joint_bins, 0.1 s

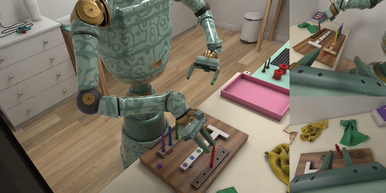R joints 41 36 -68 97 26 -66 -99, 544 -165 916, 72 9 -69, 13 -99 0, 30. L joints 0 57 -39 116 120 -35 106, 302 129 945, 22 -89 -39, -97 -24 0, 110. Torso joints 435. Base. Camera 799 -661 1588, -59 51 -62, 70 71 -9

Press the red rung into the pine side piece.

130 123 127 116 125 136 125 69 128 128 128 128 128 128 128 255 128 128 128 128
